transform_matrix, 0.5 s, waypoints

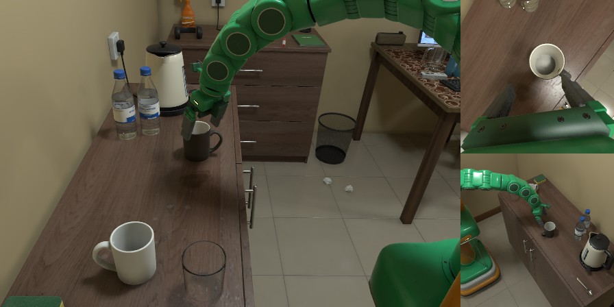R 459 588 127, 24 24 -94, 71 -71 0, 94. Camera -396 547 605, 84 -4 -55, -2 -100 4
matrix: 0.664 0.708 0.239 0.459 0.666 -0.706 0.239 0.588 0.338 0.000 -0.941 0.127; gripper: 0.094

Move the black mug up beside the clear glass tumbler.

matrix: 0.664 0.708 0.239 0.494 0.666 -0.706 0.240 0.598 0.339 0.000 -0.941 0.126
